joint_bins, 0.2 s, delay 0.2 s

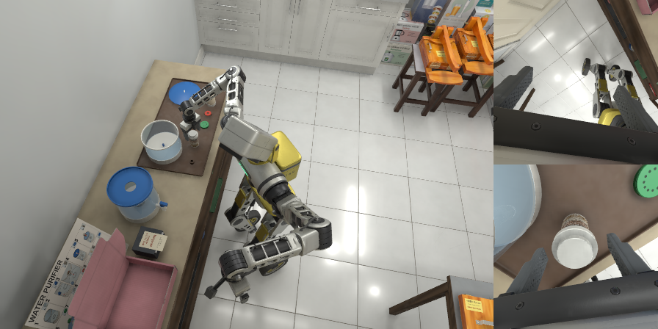R joints 80 126 -107 123 82 -67 -114, 155 -504 106, 0 1 -100, -93 -38 0, 81. L joints -7 137 20 80 135 -105 7, 369 400 508, 0 0 -100, 0 -100 0, 110. Torso joints 438. Base. Camera 468 626 1591, -27 -46 -85, -87 49 1

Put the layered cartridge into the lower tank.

128 128 128 128 128 128 128 122 128 128 128 128 128 128 128 255 128 128 128 128
